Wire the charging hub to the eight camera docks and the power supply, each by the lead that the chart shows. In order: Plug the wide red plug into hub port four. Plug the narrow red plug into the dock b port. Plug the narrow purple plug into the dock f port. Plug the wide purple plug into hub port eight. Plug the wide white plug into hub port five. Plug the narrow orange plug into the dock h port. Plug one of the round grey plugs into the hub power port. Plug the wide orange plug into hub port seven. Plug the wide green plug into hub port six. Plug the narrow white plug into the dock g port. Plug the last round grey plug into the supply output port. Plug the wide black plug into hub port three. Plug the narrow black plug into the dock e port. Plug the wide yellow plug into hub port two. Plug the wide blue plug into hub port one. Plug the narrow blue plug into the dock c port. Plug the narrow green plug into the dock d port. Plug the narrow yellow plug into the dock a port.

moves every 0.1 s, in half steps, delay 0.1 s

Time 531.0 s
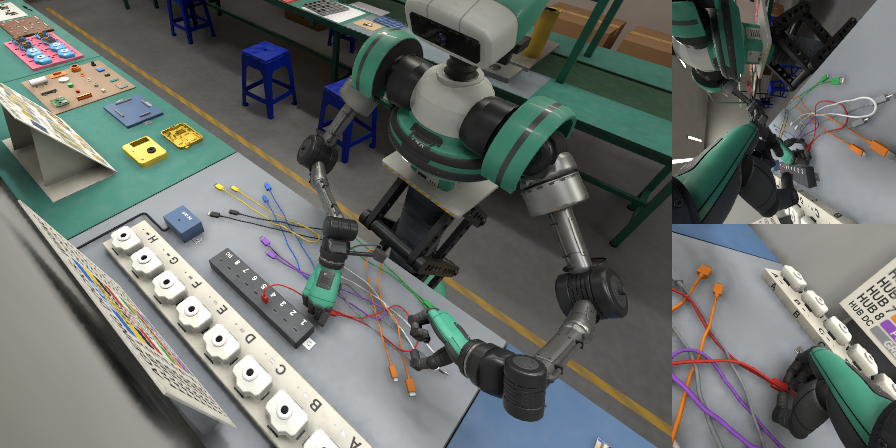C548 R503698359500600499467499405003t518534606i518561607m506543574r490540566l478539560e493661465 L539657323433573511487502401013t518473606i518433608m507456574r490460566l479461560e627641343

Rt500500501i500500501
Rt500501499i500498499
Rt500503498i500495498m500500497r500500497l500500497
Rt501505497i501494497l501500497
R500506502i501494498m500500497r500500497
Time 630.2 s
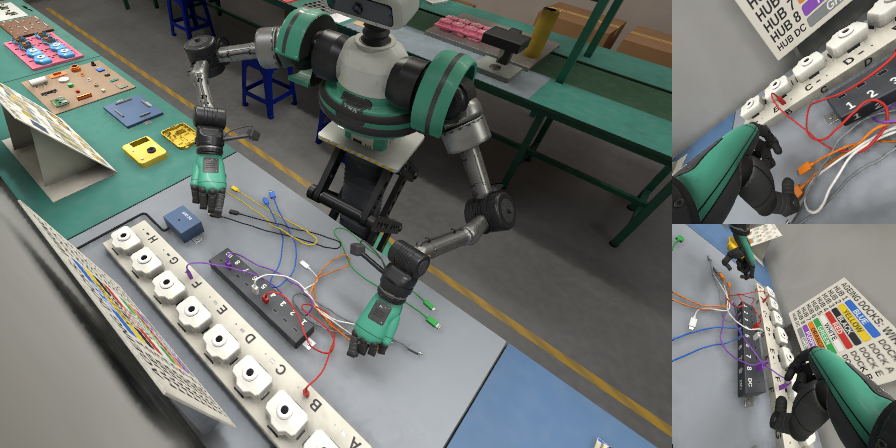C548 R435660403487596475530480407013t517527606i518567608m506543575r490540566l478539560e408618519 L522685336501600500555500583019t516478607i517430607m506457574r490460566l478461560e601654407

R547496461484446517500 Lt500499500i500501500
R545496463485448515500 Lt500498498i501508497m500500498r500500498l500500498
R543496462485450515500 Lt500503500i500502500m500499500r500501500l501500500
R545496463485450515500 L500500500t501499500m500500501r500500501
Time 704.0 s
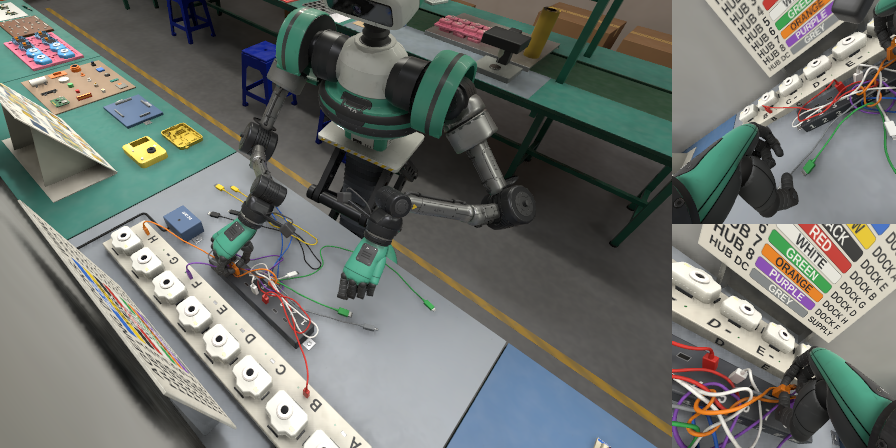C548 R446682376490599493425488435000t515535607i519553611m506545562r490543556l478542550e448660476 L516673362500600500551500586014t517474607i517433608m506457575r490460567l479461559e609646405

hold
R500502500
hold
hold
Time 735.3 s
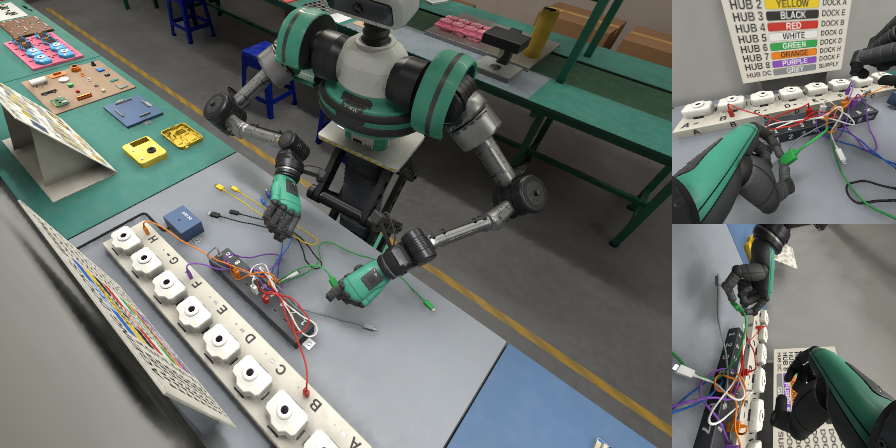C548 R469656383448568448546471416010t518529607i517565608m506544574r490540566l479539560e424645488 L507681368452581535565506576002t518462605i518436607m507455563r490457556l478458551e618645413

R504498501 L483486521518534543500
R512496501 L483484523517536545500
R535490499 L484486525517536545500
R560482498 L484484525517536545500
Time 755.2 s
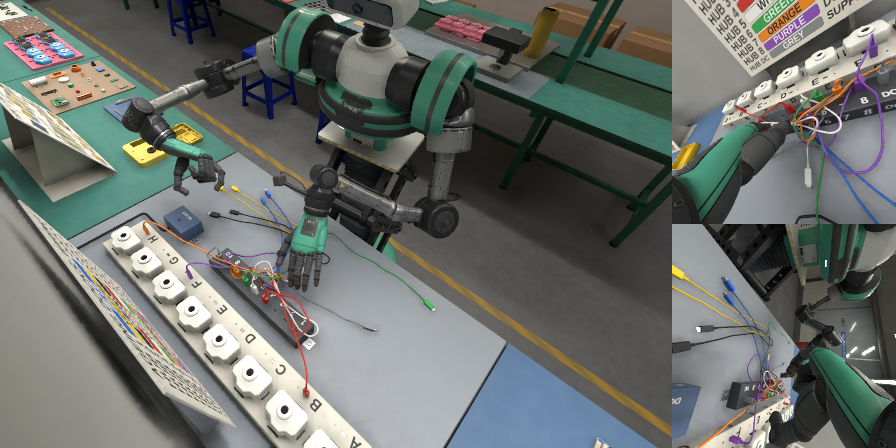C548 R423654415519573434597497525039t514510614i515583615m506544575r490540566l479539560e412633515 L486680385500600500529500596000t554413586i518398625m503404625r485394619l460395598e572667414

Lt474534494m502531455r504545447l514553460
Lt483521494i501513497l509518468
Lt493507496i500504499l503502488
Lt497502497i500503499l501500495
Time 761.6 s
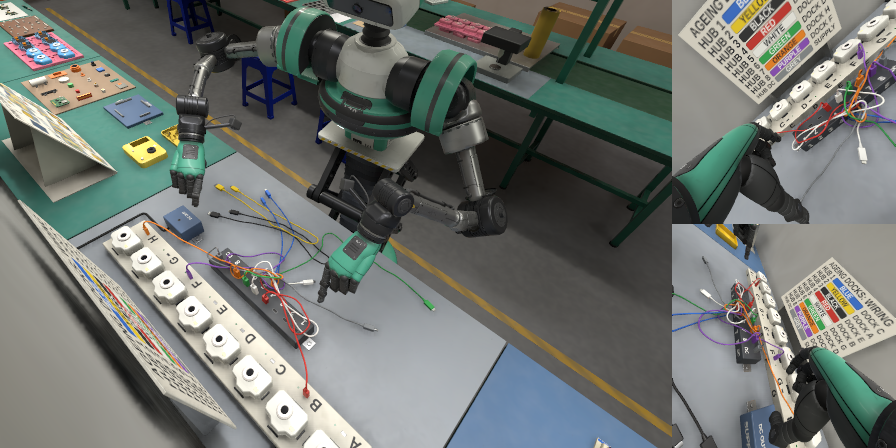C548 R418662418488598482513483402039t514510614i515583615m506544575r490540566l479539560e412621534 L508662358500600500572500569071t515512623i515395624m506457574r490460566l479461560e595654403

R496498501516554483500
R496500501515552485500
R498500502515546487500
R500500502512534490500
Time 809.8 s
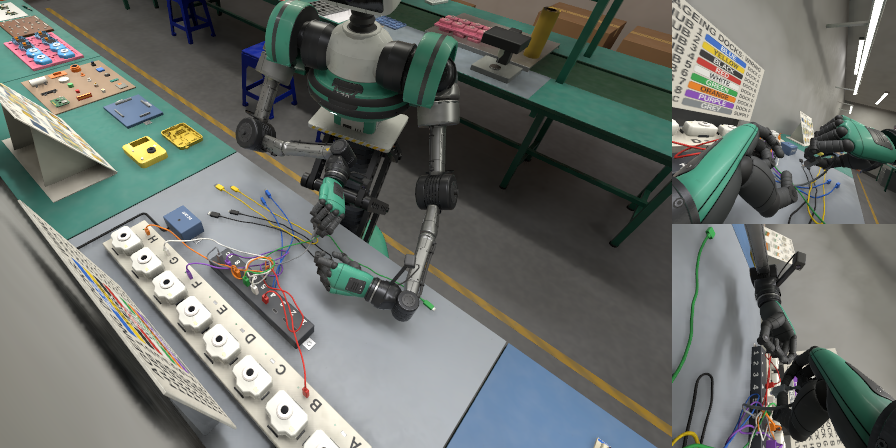C548 R490669399442569457527467410001t517534607i519555610m507545563r490543555l478542551e444664491 L502671384450532580583543534010t517471606i517435608m507457574r490459565l478461559e580656428

R415510545507550469500e490514537 L551472474466476458500
R410510546507552467500e492514537 L541478482464476458500
R410510546507552469500 L531486488464476458500
R413508543506548471500 L524490493466476460500
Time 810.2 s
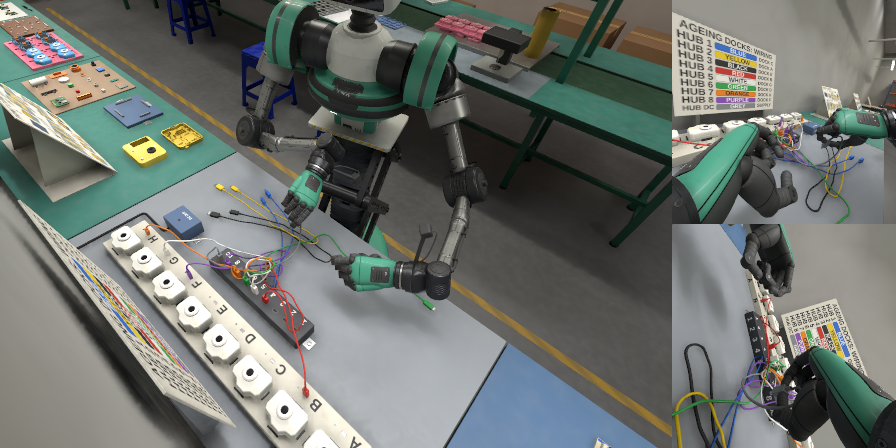C548 R473671409448583478489468406001t517534607i519555610m507545563r490543555l478542551e442666499 L512667378453564561588528539010t517471606i517435608m507457574r490459565l478461559e597652431

R416508539506542473500 L522490494468478460500
R418508532505538477500 L522492494466478460500
R420508528504534480500 L524494495466476458500
R423508525504532482500e485500523 L524492495464476458500
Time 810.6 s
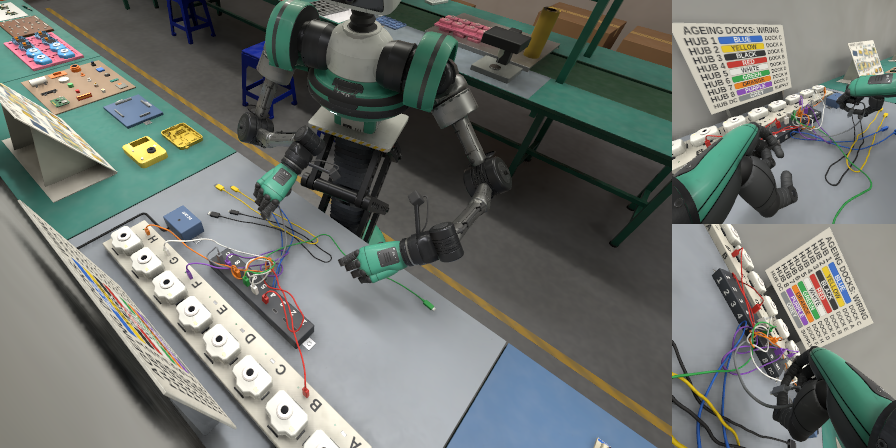C548 R459673416459591492461475411001t517534607i519555610m507545563r490543555l478542551e441668504 L517667376464585539587515547010t517471606i517435608m507457574r490459565l478461559e606647432

R423508525504530480500e483500523 L522492494464476458500
R426508523504528480500e486500519 L519492496466478460500
R430508522504526482500 L519492496469480465500
R435504519503524486500 L515494497477484473500
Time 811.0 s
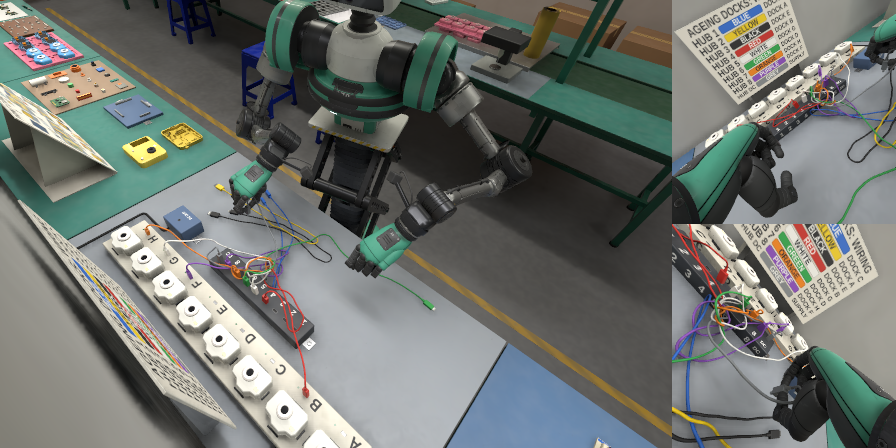C548 R442675422473596503439485422001t517534607i519555610m507545563r490543555l478542551e438668510 L522666374489599510580503560010t517471606i517435608m507457574r490459565l478461559e614637432

R437502515502520490500 L511496498486490481500
R445500509501512494500 L504498499492494490500
R452500504501506496500
R458498503 L500500500500500500500
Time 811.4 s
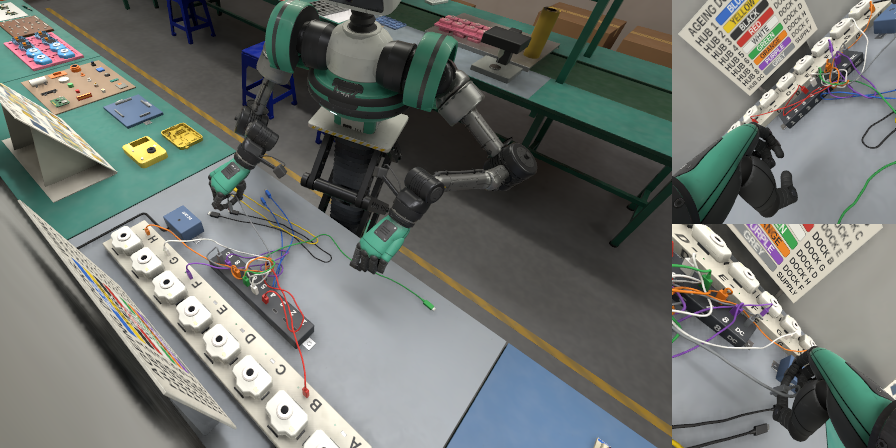C548 R432676424480598506429490430001t517534607i519555610m507545563r490543555l478542551e436668512 L525665373500600500576500565010t517471606i517435608m507457574r490459565l478461559e614636431

R459498501
R459498501
R461498500
R463498500
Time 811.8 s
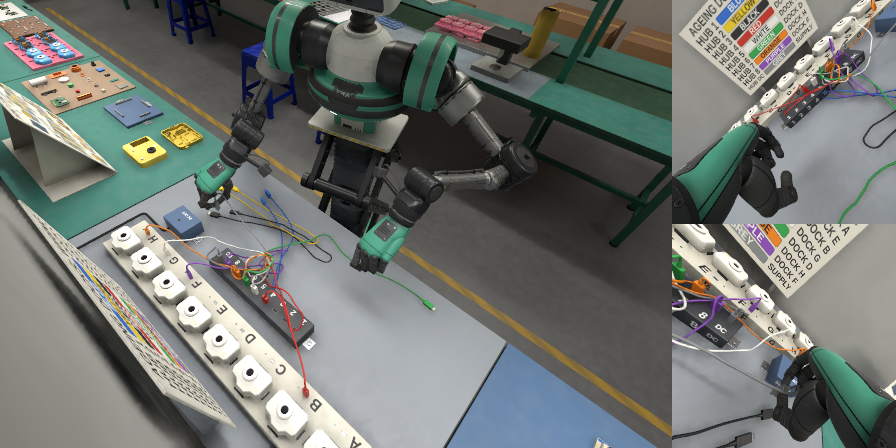C548 R423675425481598507429491430001t517534607i519555610m507545563r490543555l478542551e433667514 L525666373500600500576500565010t517471606i517435608m507457574r490459565l478461559e614636431

R465496501
R473496500
R484498501
hold
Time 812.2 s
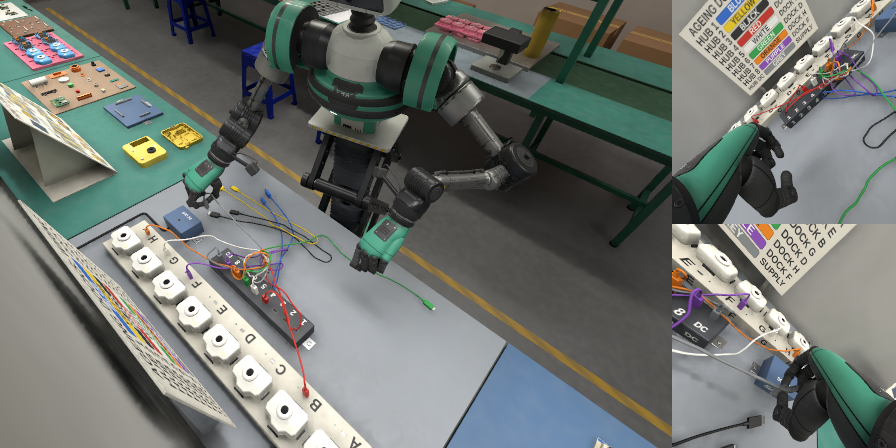C548 R417675425481598507429491430001t517534607i519555610m507545563r490543555l478542551e431666515 L525666373500600500576500565010t517471606i517435608m507457574r490459565l478461559e614636431

R498500502
hold
hold
R496498501
R489498502
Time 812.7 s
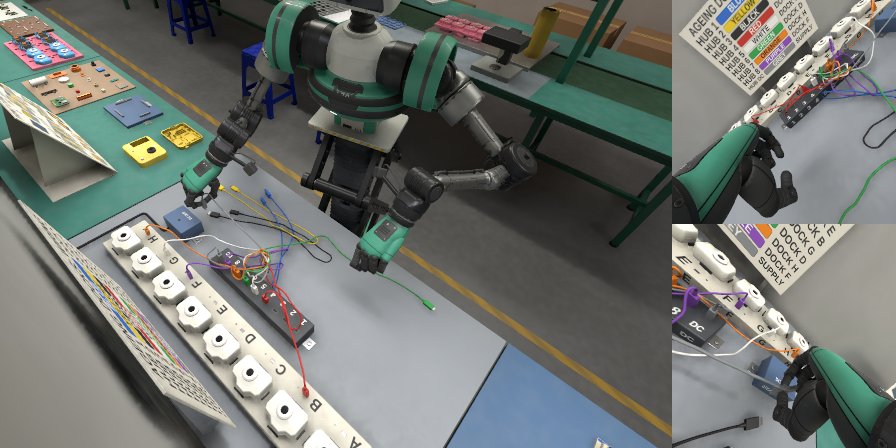C548 R416675425481598507429491430001t517534607i519555610m507545563r490543555l478542551e431666515 L525666373500600500576500565010t517471606i517435608m507457574r490459565l478461559e614636431

R481500502e488492508
R475500503
R471498502
R469498504
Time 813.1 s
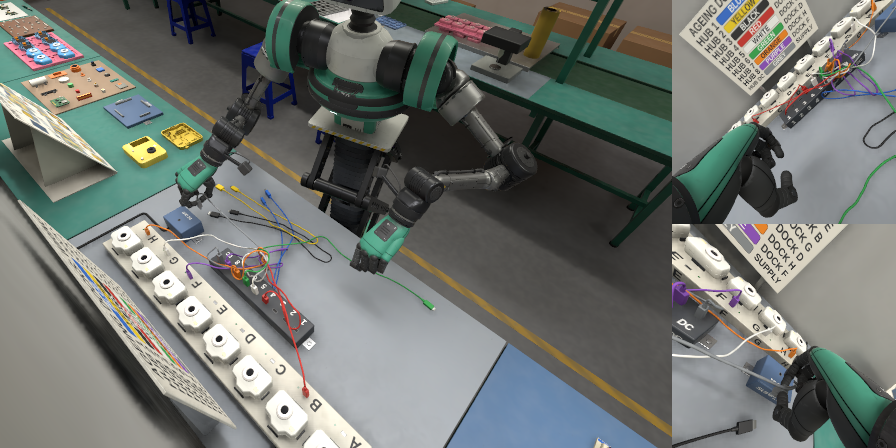C548 R411675425481598507429491430001t517534607i519555610m507545563r490543555l478542551e429664516 L525665373500600500576500565010t517471606i517435608m507457574r490459565l478461559e614636431

R466498505
R466498505
R467498503
R467498503498500502500
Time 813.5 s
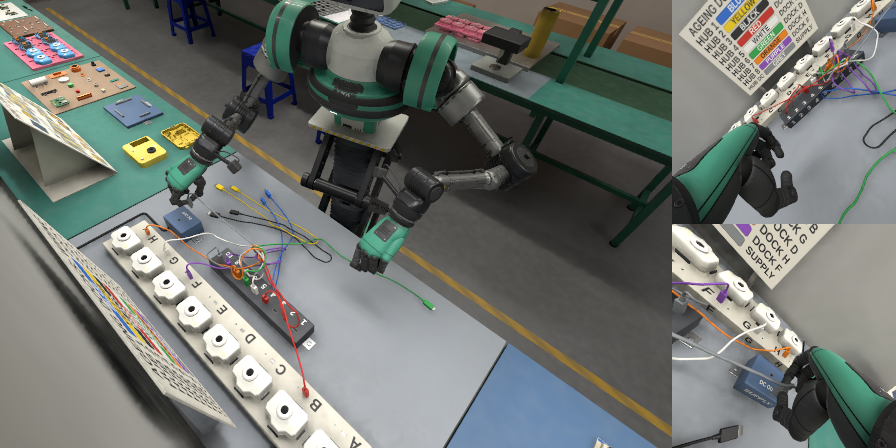C548 R405675426481598507429491430001t517534607i519555610m507545563r490543555l478542551e427663518 L525666373500600500576500565010t517471606i517435608m507457574r490459565l478461559e614636431

R469498504
R468498505
R469498504
R471498504
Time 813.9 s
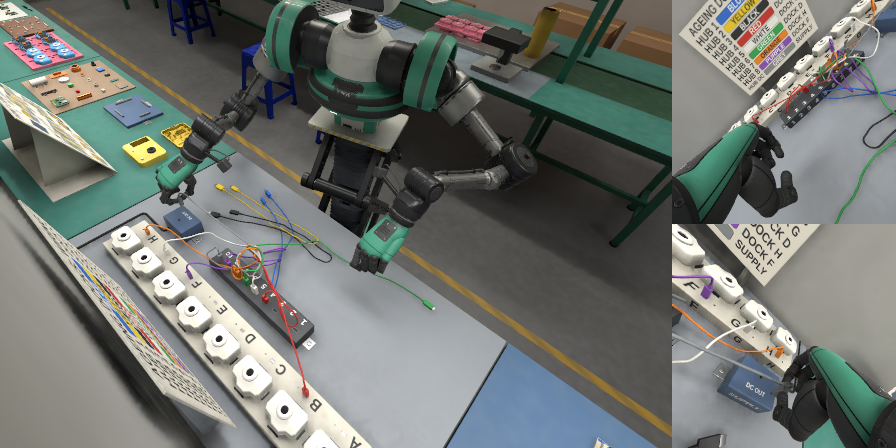C548 R399674426480598506429490430001t517534607i519555610m507545563r490543555l478542551e426662519 L525666373500600500576500565010t517471606i517435608m507457574r490459565l478461559e614636431

R477498503
R485498501
R492500500
hold
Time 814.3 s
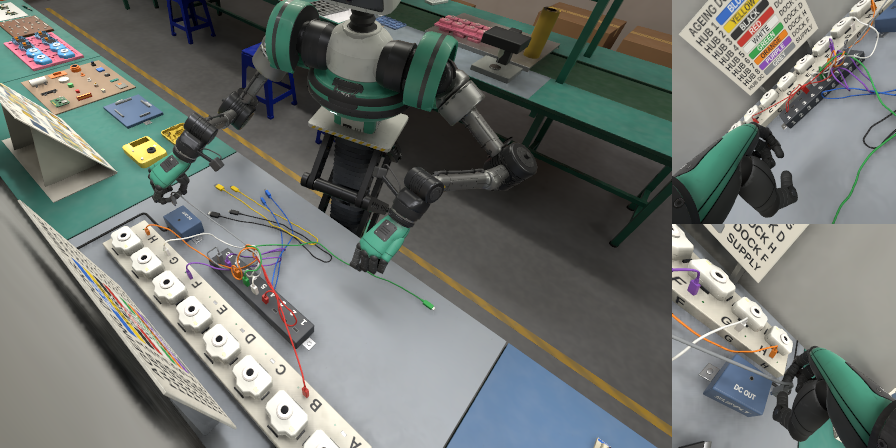C548 R395674427480598506429490430001t517534607i519555610m507545563r490543555l478542551e424662520 L525666373500600500576500565010t517471606i517435608m507457574r490459565l478461559e614636431

hold
hold
hold
hold
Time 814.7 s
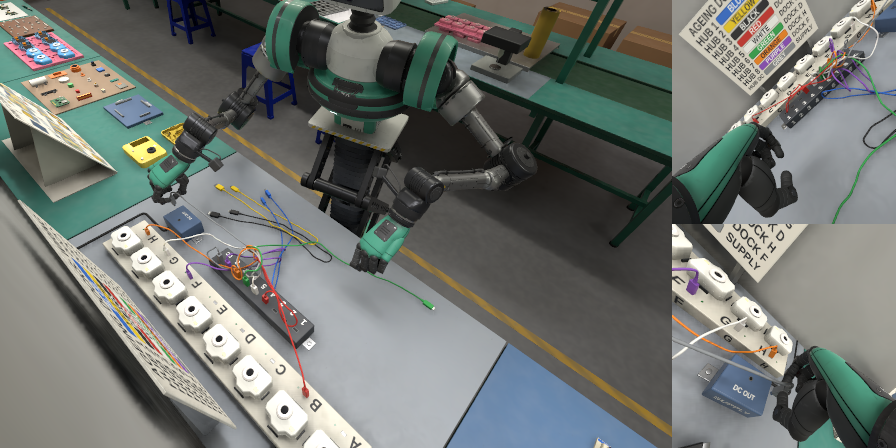C548 R395674427480598506429490430001t517534607i519555610m507545563r490543555l478542551e424662520 L525666373500600500576500565010t517471606i517435608m507457574r490459565l478461559e614636431

hold
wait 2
R506500491
R511502478
R515508466
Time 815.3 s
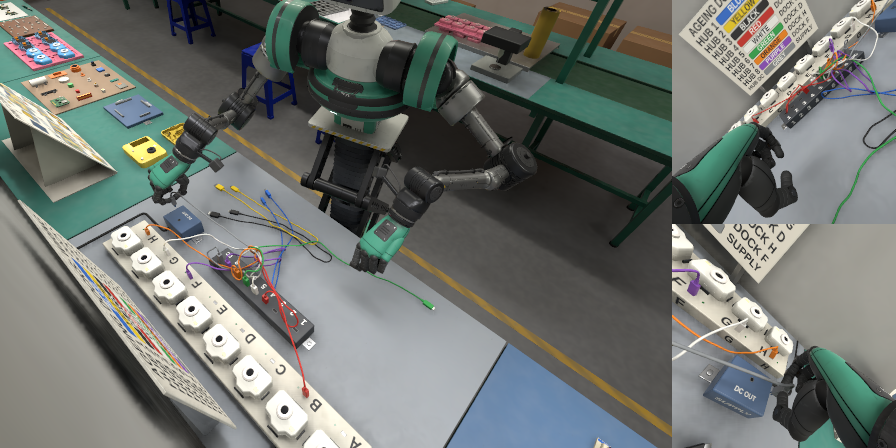C548 R396675425480598506429490430001t517534607i519555610m507545563r490543555l478542551e424662519 L525665373500600500576500565010t517471606i517435608m507457574r490459565l478461559e614636431

R518512465
R516514473500500498500
R510512484
hold
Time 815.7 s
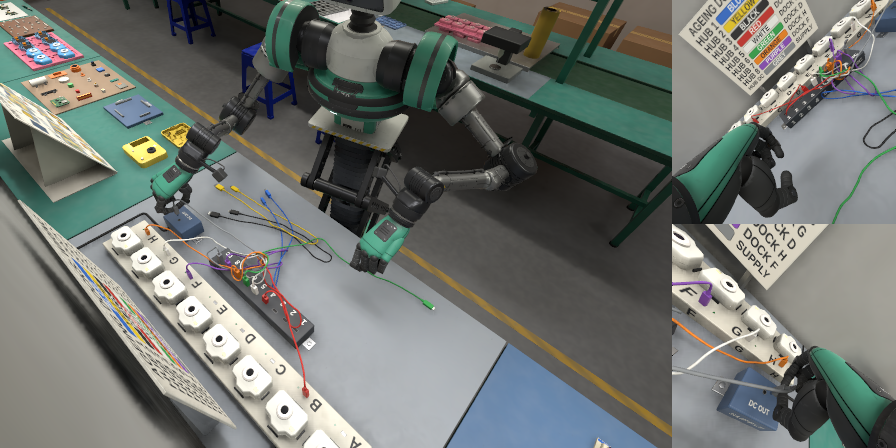C548 R398677419481598507429491431001t517534607i519555610m507545563r490543555l478542551e426662514 L525666373500600500576500565010t517471606i517435608m507457574r490459565l478461559e614636431

R502502498
hold
hold
R498506500
R496512499498500500500
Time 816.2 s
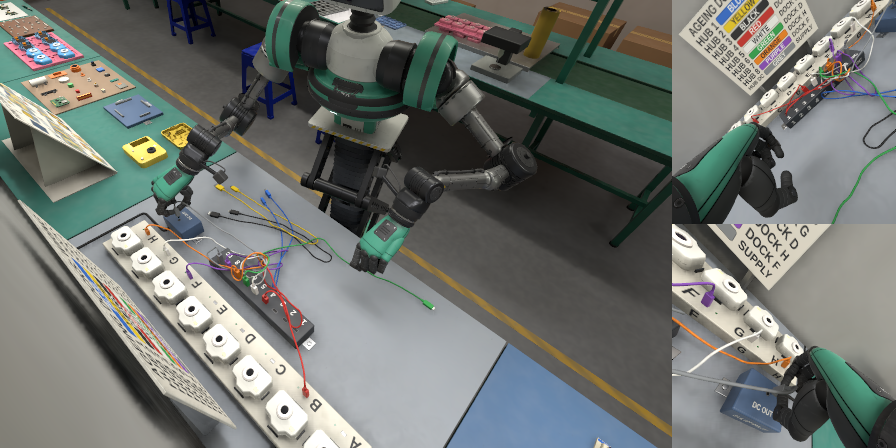C548 R399678419481598507429491430001t517534607i519555610m507545563r490543555l478542551e427662513 L525666373500600500576500565010t517471606i517435608m507457574r490459565l478461559e614636431

R496516499498502500500
R498514500498506500500
R500512500500508500500
R502512500
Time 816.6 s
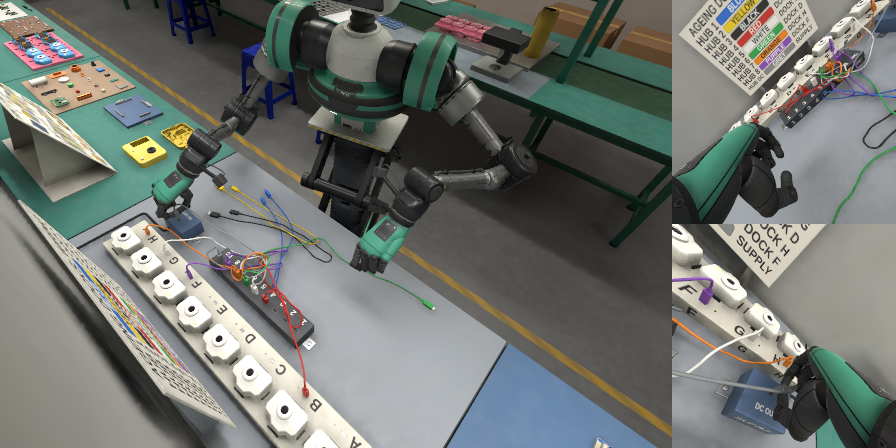C548 R398680419481598506427490432001t517534607i519555610m507545563r490543555l478542551e427663513 L525665373500600500576500565010t517471606i517435608m507457574r490459565l478461559e614636431

R502512500500492500500
R500512500500480500500
R500512500500486498500
R502512500502502498500
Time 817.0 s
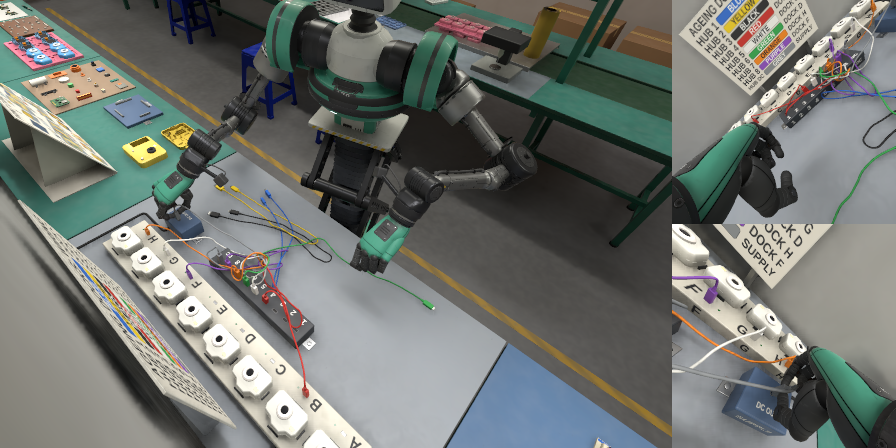C548 R398681419480598504432489428001t517534607i519555610m507545563r490543555l478542551e427663515 L525665373500600500576500565010t517471606i517435608m507457574r490459565l478461559e614636431

hold
R502510498502504500500
hold
hold
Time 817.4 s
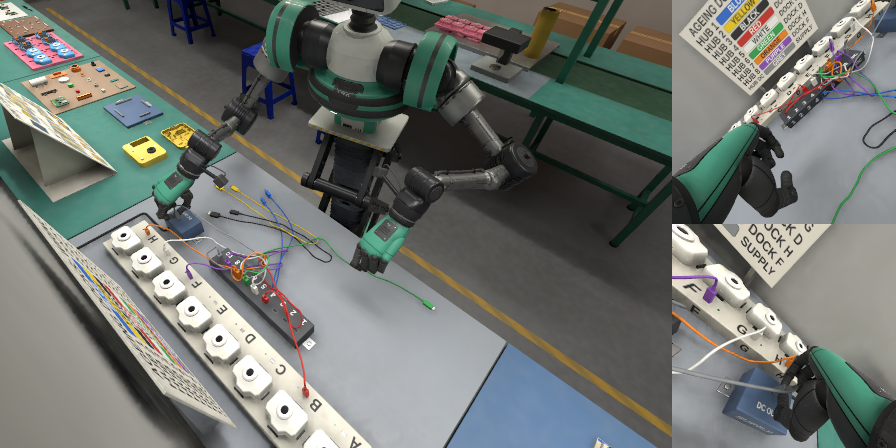C548 R398681418481598505429490430001t517534607i519555610m507545563r490543555l478542551e427663514 L525665373500600500576500565010t517471606i517435608m507457574r490459565l478461559e614636431

R500516500498500498500
R500522500
R502528502
R500532500
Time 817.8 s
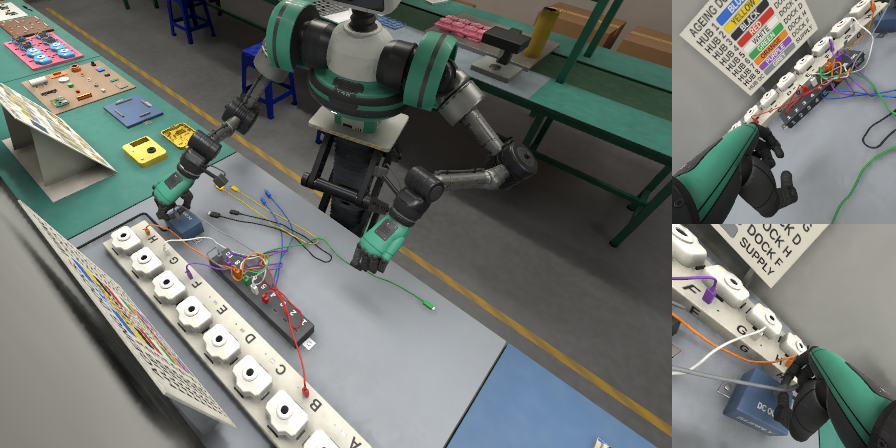C548 R398682418481598504429489430001t516534606i519555610m507545563r490543555l478542551e428663515 L525665374500600500576500565010t517471606i517435608m507457574r490459565l478461559e614636431

R500532500
R500530500
R498530502
R498530500502498498500
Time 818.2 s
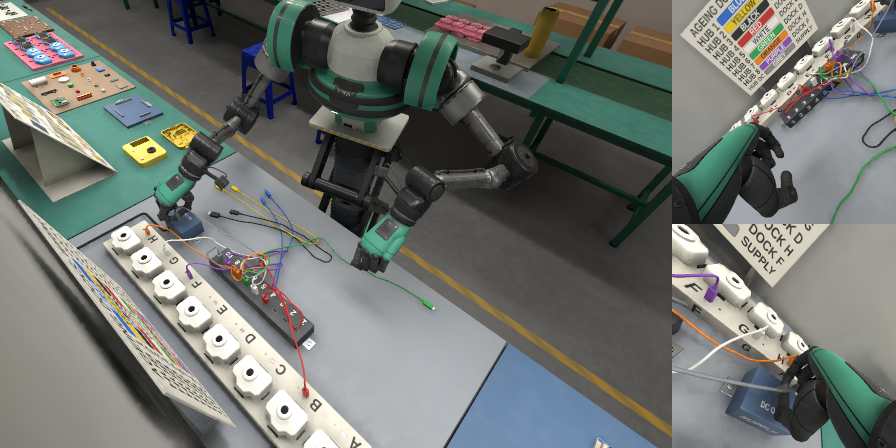C548 R399683418481598503429488430001t516535606i519556610m507545563r490543555l478542551e428664515 L525665374500600500576500565010t517471606i517435608m507457574r490459565l478461559e614636431

hold
hold
R498524500502500498500t504522487 L482498500496506499500
R498518500t504515492i504483487m500499503r500499502l501500501 L462498504489512502500
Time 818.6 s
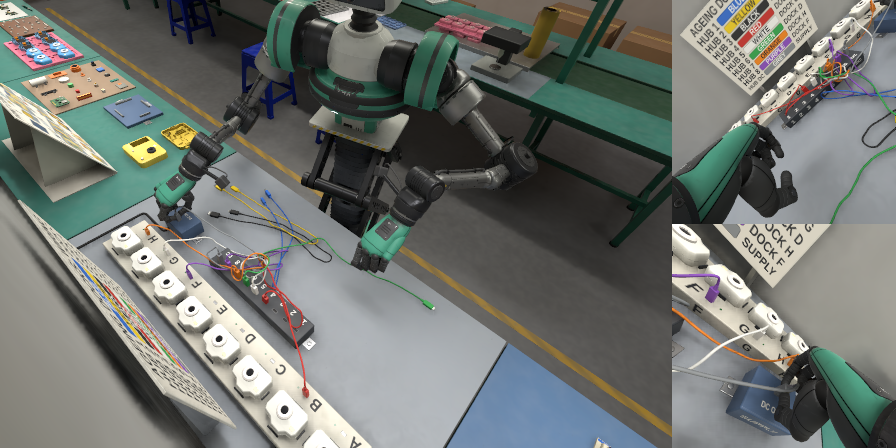C548 R399683418481598503430488430001t516535606i519556610m507545563r490543555l478542551e428664516 L525665374500600499577501564010t517471606i517435608m507457574r490459565l478461559e614636431

R498512500t503503498i501498495m500498507r500498506l501498505 L432494512481522504500
R500504500500500500500t502494501i499510498m500500508r500499506l501498507 L410494520472530504500
R500500500t502492501i499511498m500500509r500498507l500498506 L392490526466538505500
R500494500t501491502i498511500m500500504r500499505 L384488528462540506500
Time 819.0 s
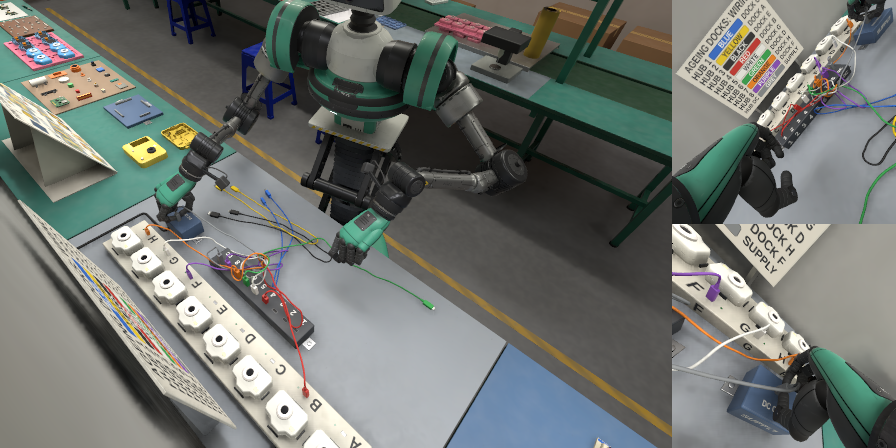C548 R399683418481598503430488430006t517532606i518561607m507544570r490542562l479539557e428664516 L511664376496599485586511550010t517471606i517435608m507457574r490459565l478461559e609640429

R500490502t500496500i499504500m499500504r500499503l500500502e492494500 L381486530461542508500
R497480503t500499500 L381488530461542508500
R492464509m500500501r500500501 L385490529463542509500r500501501
R487446512i500499500 L388490527463540509500
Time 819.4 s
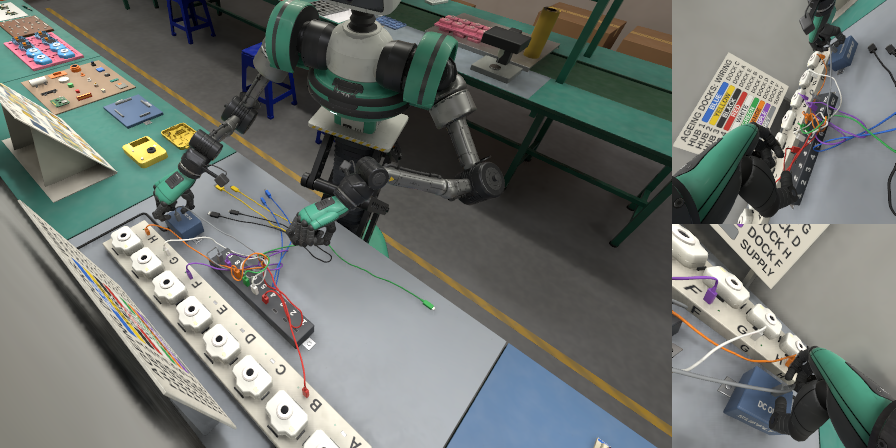C548 R398680419481598503430488430015t518526606i517568607m506544575r490540566l478539559e426663516 L484661382482590460596525515010t517471606i517435608m507457574r490460566l478461559e593648425

R486436517500496498500 L388490527463542509500
R491438523501490496500 L384488528461542508500
R505460526502478492500 L387488529463540509500
R519486527501466486500 L398490527468538507500
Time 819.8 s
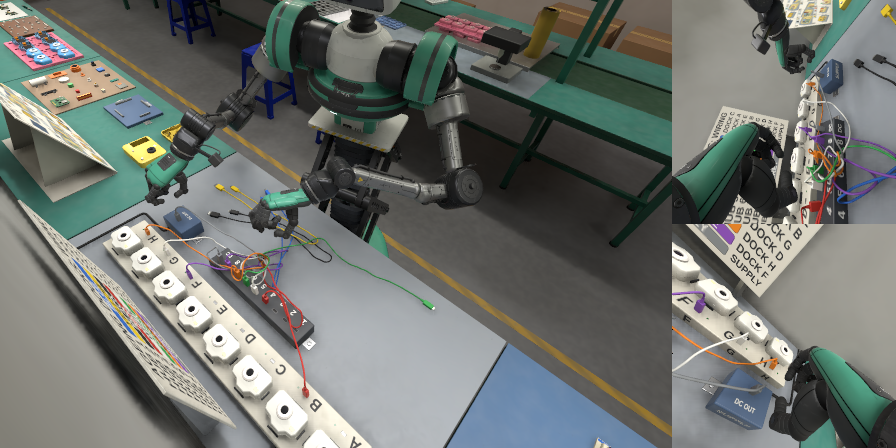C548 R397669423482598502433489427014t518526606i517567607m506544575r490540566l478539559e424661516 L463658387467578447594530484010t517471606i517435608m507457574r490460566l478461559e583649422

R533512526502454482500 L424494519476528505500
R542526525502450480500 L450496512485518505500
R550540525502454482500 L476498505491510502500
R551550527501462484500
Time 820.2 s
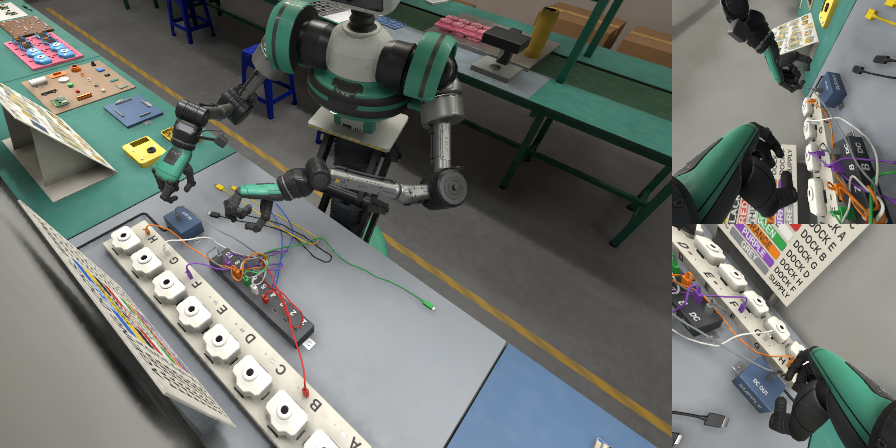C548 R405673428495600500461498408014t518526606i517567607m506544575r490540566l478539559e423661528 L448656391455568443589528463010t517471606i517435608m507457574r490460566l478461559e572648420

R553562528500474490500
R549566527499486494500
R541556521
R526538514
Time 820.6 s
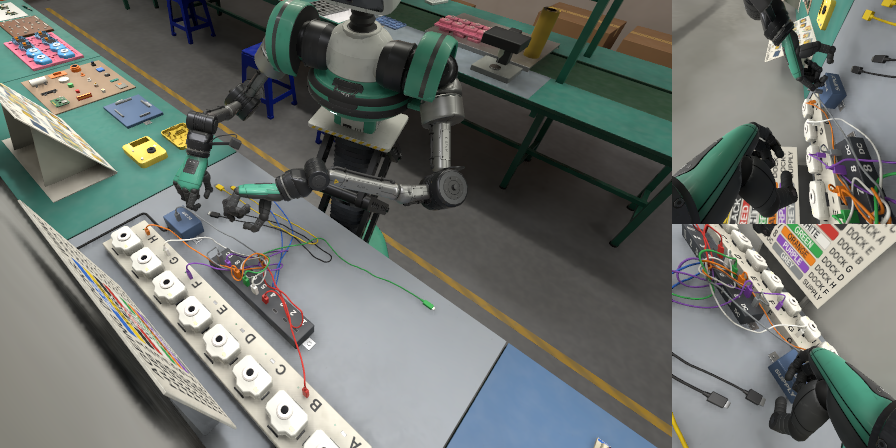C548 R414684433500600499473499404014t518526606i517567607m506544575r490540566l478539559e426662535 L448656390454568443588528463010t517471606i517435608m507457574r490460566l478461559e572648419

R513520507
hold
hold
hold
R498512500502500500500
